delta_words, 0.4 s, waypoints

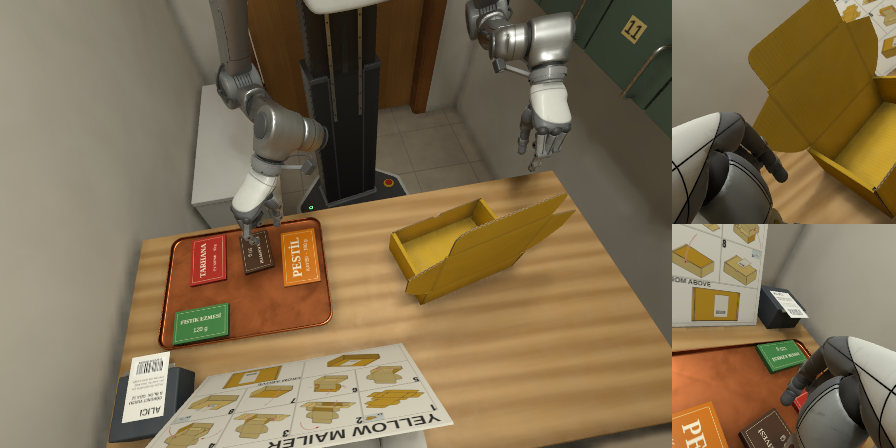R -200 623 372, 3 100 -9, -70 -4 -71, 28, tips 14 20 134, 16 81 135, 7 47 80, -11 44 71. L 380 565 504, 1 98 -20, -4 20 98, 27, tips 14 -21 134, 16 -81 136, 6 -46 80, -11 -44 71. Base. Camera 751, -6 85 52, 100 7 0

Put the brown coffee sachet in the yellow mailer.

R left 41 down 14 away 5 cw 17 tipright 1 open 1t500500500i500500500m500500500r500500500 L right 0t500500500i500500500m500500500r500500500 B500500500
